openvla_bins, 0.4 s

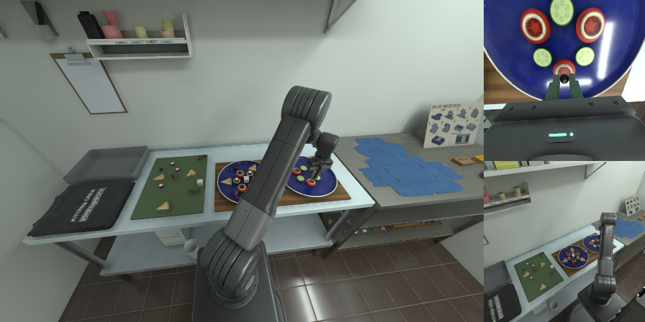R 385 82 865, 0 74 67, 99 -9 9, 18. Base. Head -7 42. Camera 718, 0 -74 -67

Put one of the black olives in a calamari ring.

128 141 140 128 128 128 58 128 128 128 128 128
